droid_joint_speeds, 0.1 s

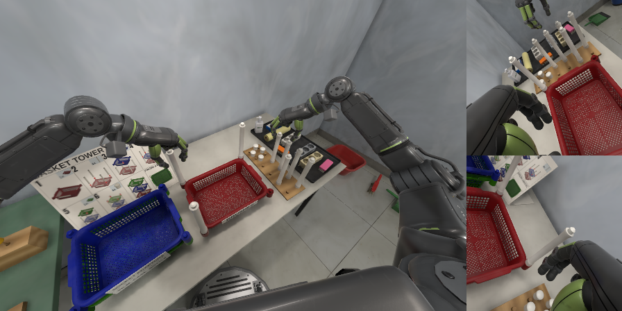R joints 58 54 -39 88 93 -81 -36, 522 -287 304, 3 2 -100, 50 87 3, 51, tips 15 14 125, 23 80 125, 6 80 126, -10 40 66, -21 39 60. L joints 75 50 -63 113 90 -69 -3, 443 110 331, 0 -4 -100, -45 89 -3, 36, tips 15 -21 125, 23 -73 125, 6 -72 125, -10 -40 66, -21 -39 60. Torso joints 465. Base. Head -10 47. Camera 102 -15 693, 67 -12 -73, -17 -98 0

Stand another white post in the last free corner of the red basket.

[-0.35, 0.18, 0.03, -0.07, 0.18, 0.03, -0.58, 0.47, 0.000, 0.000, 0.000, 0.000, 0.000, 0.000, 0.000, 0.000, 0.000, 0.000, 0.000, 0.000, 0.000, 0.000, 0.000, 0.22, -0.22, -0.15, -0.69, -0.22, -0.09, 0.16, 0.62, 0.000, 0.000, 0.000, 0.000, 0.000, 0.000, 0.000, 0.000, 0.000, 0.000, 0.000, 0.000, 0.000, 0.000, 0.000, 0.000, 0.000, 0.000, 0.00, 0.00, 0.00]
